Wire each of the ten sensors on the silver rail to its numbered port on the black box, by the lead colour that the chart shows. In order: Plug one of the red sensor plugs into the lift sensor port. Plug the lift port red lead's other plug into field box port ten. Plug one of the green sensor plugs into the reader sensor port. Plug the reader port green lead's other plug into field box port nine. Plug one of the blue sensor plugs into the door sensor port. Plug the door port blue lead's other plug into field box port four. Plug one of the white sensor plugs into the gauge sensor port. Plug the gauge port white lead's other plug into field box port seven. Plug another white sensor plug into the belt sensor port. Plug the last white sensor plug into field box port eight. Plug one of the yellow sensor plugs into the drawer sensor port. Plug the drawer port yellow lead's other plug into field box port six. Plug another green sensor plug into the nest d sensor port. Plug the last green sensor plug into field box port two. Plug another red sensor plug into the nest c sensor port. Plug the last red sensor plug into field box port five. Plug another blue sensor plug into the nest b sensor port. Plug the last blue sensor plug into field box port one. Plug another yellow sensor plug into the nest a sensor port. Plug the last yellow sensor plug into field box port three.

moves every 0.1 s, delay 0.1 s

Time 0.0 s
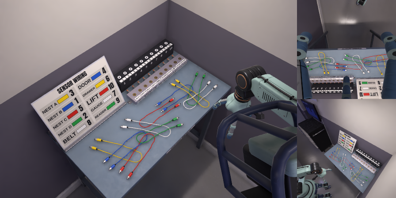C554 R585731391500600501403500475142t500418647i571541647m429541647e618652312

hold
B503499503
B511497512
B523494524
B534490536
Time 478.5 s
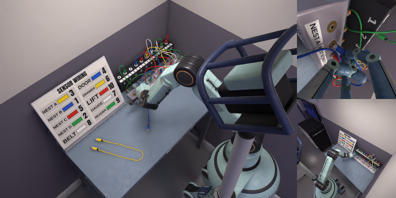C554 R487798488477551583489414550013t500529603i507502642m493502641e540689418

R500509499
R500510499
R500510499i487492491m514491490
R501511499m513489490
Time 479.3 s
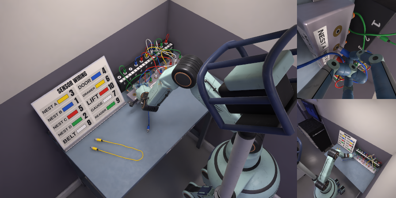C554 R488800488477550583490413549021t500528602i508511644m492511643e538692419

R500515499
hold
hold
hold
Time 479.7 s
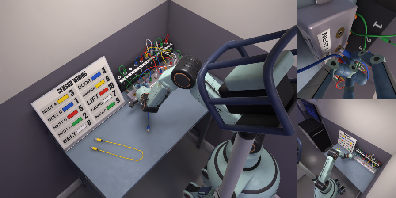C554 R488802487477549584490413548026t500529601i508516645m492515644e537693419

hold
hold
R501511500
R501508500
R500503501
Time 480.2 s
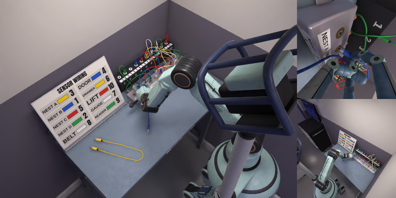C554 R488802487477549584490413548026t500528601i508516645m492515644e537693419

R500498502
R500494502
R500495501
R500497501
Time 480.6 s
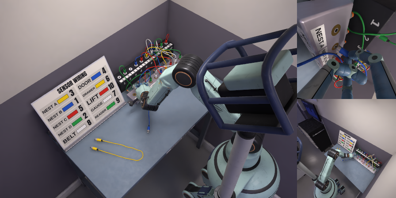C554 R487799488477551583489414550017t500529601i508507643m492506643e539691419

Rt500500501i485495490
Rm514496491
Ri486497492
Rt500500501
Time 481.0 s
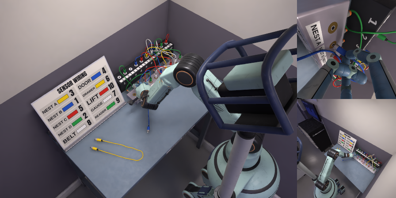C554 R487798488477551583489414550014t500529602i507503642m492503642e539690418

R500501500t500499499
R500499500t500499498
R500496500
R500495500
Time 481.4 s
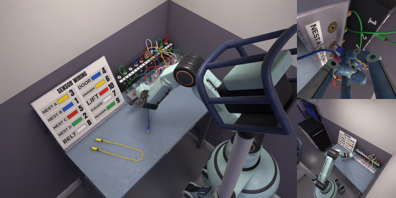C554 R487798488477551583489414550012t500528601i506502642m492502642e540689418

R500495500
hold
hold
hold
R500500498504500500500
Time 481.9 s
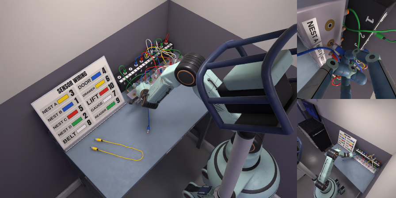C554 R487796488477552583489414550012t500528600i506501641m492501641e540688418

R500499497509500500500
R500500496509500500500
R500501497507500501500
hold
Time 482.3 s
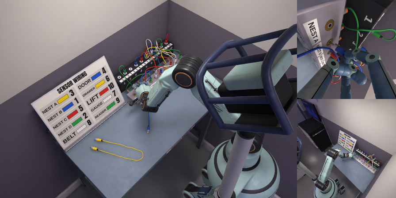C554 R487796487477544587489410542012t500527600i506501641m492501641e538691417

hold
hold
R500502499501500500500
R500504498
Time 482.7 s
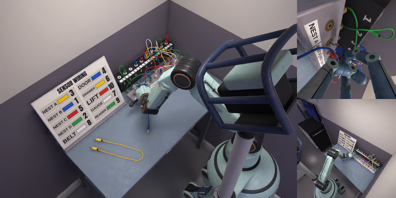C554 R487796487477541588490409539012t500528600i506501641m492501641e537692417

R499504499
R499504500
R500505500
R500505499
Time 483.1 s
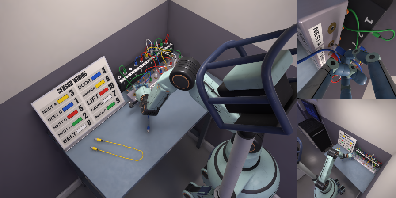C554 R487797487477540589490408538012t500527600i506501641m492502641e536693417

R500506499
R500507499i487497492m514496491
R500508500
R500508500i487495492m514494491
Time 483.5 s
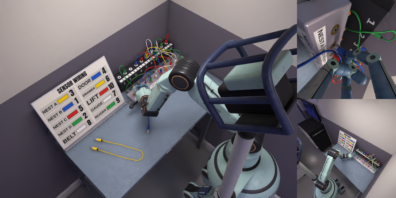C554 R487798486477539589490408538013t500528600i506504642m492504642e535695417

R500509500t500501501
R500510500i488492491m514491490
R500511500
R500510500
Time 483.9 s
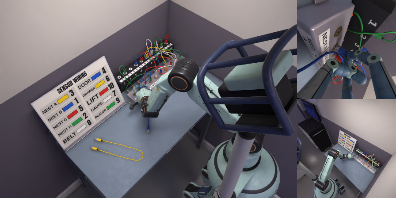C554 R488800486477539589490408538016t500528601i506507643m492507643e534696418

R500511499
R500512499
R500513500
R500513500
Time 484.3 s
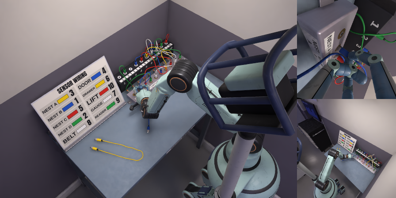C554 R488801485477538589491408537019t500529601i506510643m492511643e533697418

hold
hold
hold
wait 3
R499507502
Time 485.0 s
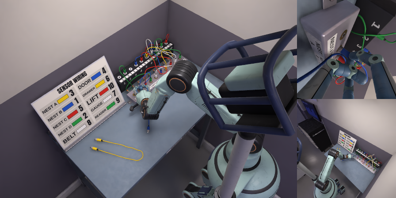C554 R488802485476538590491407537022t500529601i507512643m492513643e533698418

R499503503
R499498503
R499494503
R499494502t500499500i487492491
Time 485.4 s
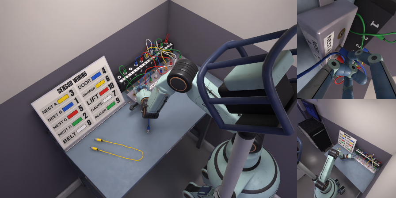C554 R488801486477539589491408537017t500529601i507506643m492508643e534697418

R500496501i487497492m514494491
R500498500m515497491
Rt500500501i487500493m514499492
hold
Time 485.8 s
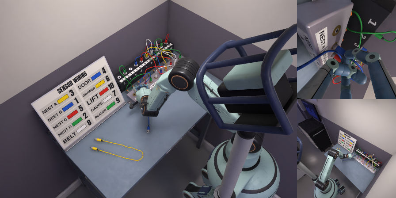C554 R487799487477540589490408539012t500528601i507501641m493501641e535695418

hold
hold
Rt500500498i510506501m492505499
Ri508505499
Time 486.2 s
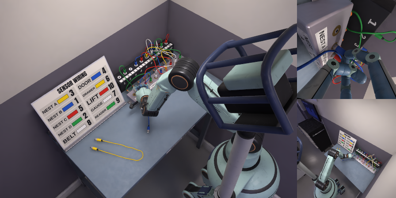C554 R487799487477540589490408539012t500528602i506501641m493501641e535695418

hold
Ri509505503m491505503
Rt500500501i504504505m497503505
Ri500502503m501501503
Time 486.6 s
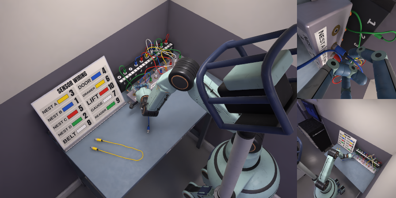C554 R487799486477540589490408538023t500528600i514505641m486506640e535694418

Rt500500502i498501503m503500503
Rm502500502
hold
hold
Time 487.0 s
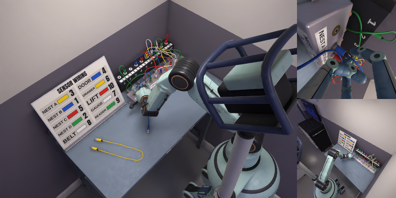C554 R487799486477540589490408538026t500528602i516509646m485509646e535695418

hold
R503495488
R506489475498500499500
R508486470490501498500
R509486470480503498500
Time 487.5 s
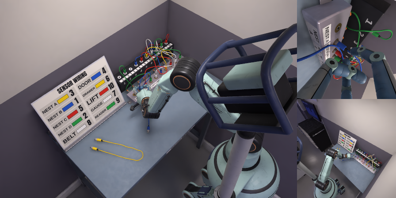C554 R489796479477543587489410541026t500528602i515509646m485509646e536691414

R509489474473504497500
R509493477471504497500
R507495480471504497500
R505496483473503497500
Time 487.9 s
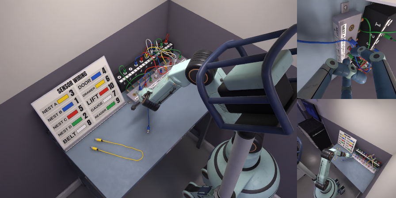C554 R493793469483569570488428568026t500528602i515509646m485509646e548676409

R503497485474503498500
R504499487475503498500
R504500487475503498500
R504501485472503498500
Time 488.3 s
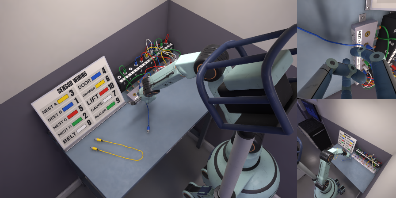C554 R496792461489592537490462592026t500528602i515509646m485509646e555671410

R503502484470503498500
R503503484469503498500
R503504484469503498500
R503506485469503498500
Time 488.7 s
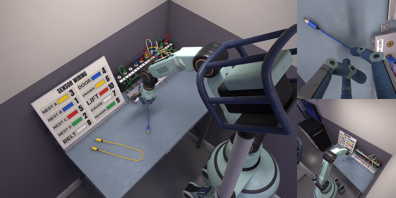C554 R498793453494600495494504600026t500528602i515509646m485509646e556674416

R503509484469503498500
R503512484470504497500
R503515483471504497500
R502517484476503498500
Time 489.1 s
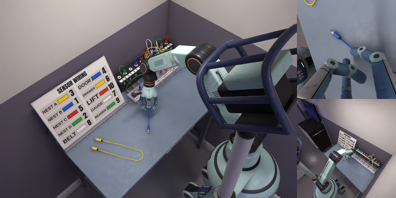C554 R500797444498588453500547588026t500528602i515509646m485509646e552684428

R500517486483502499500
R500515487491501500500
R500512490
R500507494
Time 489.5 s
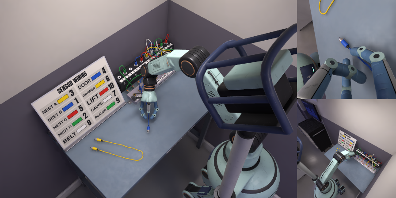C554 R500804437498577436503564577026t500528602i515509646m485509646e547695435

hold
hold
R500500500
R500503498500501500500
R501506495500503500500
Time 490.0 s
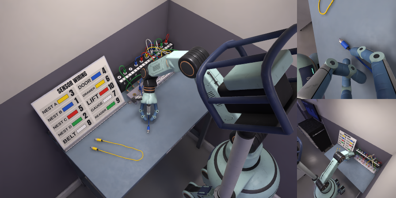C554 R500805436498577436503564577026t500528602i515509646m485509646e547696435

R501508494500503500500
R501509493500503500500
R500509493
R499509493
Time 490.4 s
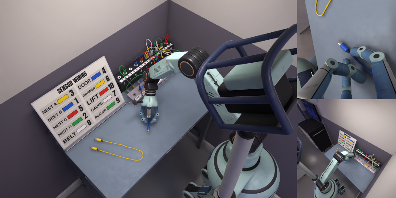C554 R500809434495576436506564576026t500528602i515509646m485509646e546696435

R499508495
R500507497
R500507498
R500507499i500501501m500501501
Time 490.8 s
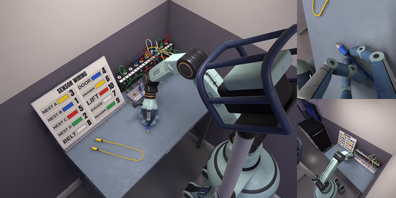C554 R500812432495576436506564576025t500528602i515507646m485507646e545697435

Ri500504502m499504502
Ri501508504m498508504
Ri501512504m498512504
Ri502516504m498515504
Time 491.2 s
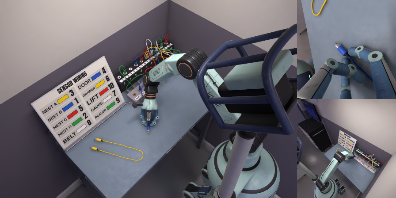C554 R500812432495576436506564576022t500528602i514504646m486505645e545698435

Ri489504500m511504500
Rt500500499i481494490m518494490
Rt500500498
Ri489498493m511498493
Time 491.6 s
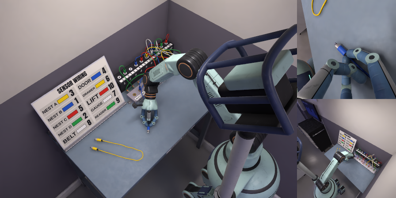C554 R500813432495576436506564576014t500528602i508503644m492503644e545698435

Ri490502495m510501495
Rt500500501
hold
hold
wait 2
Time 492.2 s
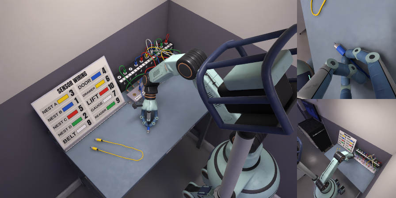C554 R500813432495577436506564576014t500528601i508502643m491502643e545698435

R500488500
R499473501501499501500
R497463506505497509500
R494460512509494518500
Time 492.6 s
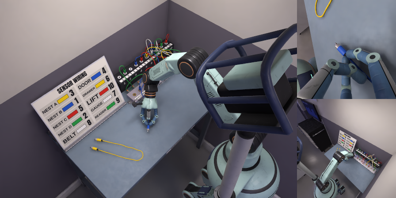C554 R500808432495577436505564577015t500528601i508503644m491504643e546694433

R490463519512492523500
R486467525514491523500
R483471530515491522500
R482473532517491521500
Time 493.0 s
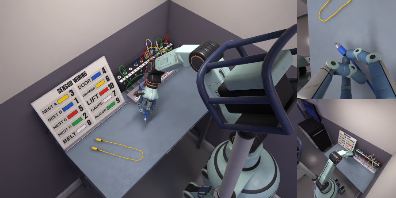C554 R495791440476582448478547585015t500528601i508504644m491504643e556681428

R481474534518491520500
R480476535519491519500
R479478536520491518500
R478479538522490517500
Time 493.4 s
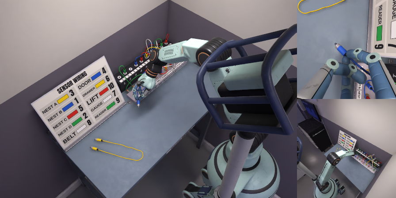C554 R487781453459583463458518589015t500528601i508504644m491504643e561676426

R478480539523490515500
R477482539524490514500
R476484539524490512500
R476487540525490511500
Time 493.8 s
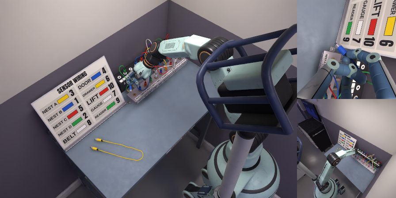C554 R476771473441579485444473578015t500528601i508504644m491504643e562676427

R476490540526490510500
R477494539526491508500
R478501538527491505500
R479508534526491503500
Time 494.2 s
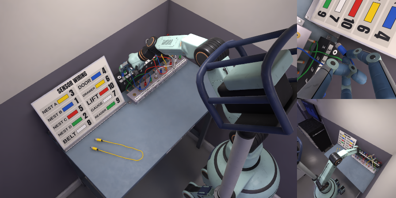C554 R465766490431572504440439552015t500528601i508504644m491504643e559680430

R485517523520492501500
R492524512513494499500
R497524504507497499500
R499518500
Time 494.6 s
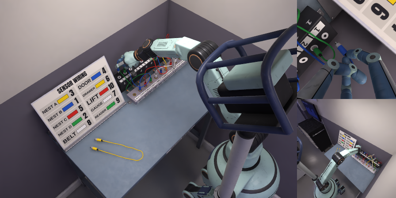C554 R458772502428568516436427524015t500528601i508504644m491504643e554688435

R500510500
hold
hold
hold
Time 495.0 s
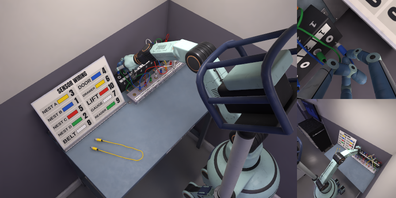C554 R458777502428568517436426522015t500528601i508504644m491504643e553690436

Rt500500501i485492489m516492489
Ri484492488
Ri484493489
Rt500500498i485498491m515498491
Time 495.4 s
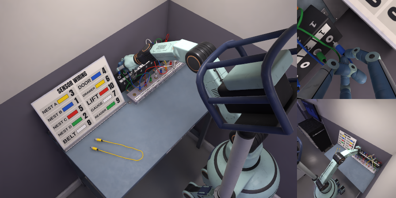C554 R458777502428568517436426522013t500528602i508499642m492499642e553690436

Rm514500492
hold
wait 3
R499502499502500502500
R499505500504500503500
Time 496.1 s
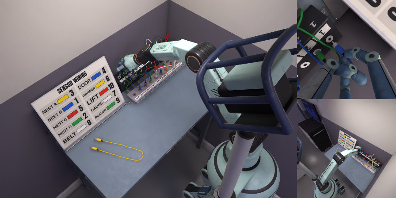C554 R458777502428568517436426522013t500528600i508499642m492499641e553690436

R499507500506500503500
R500508501506500503500
R500506501504500503500
R500505501503500502500
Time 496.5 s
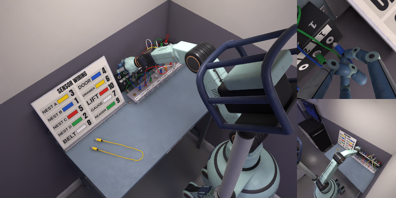C554 R457780502425563522439422517013t500528600i508499642m492499641e553690436

hold
hold
hold
R500501500500500501500
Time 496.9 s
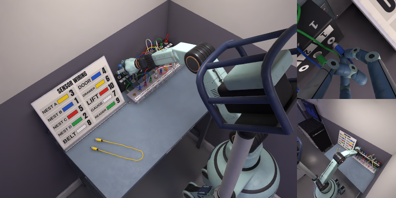C554 R457781502424561524441421515013t500528600i508499642m492499642e552691436

R501503500
R501504500
R500504500
R500503500499500500500
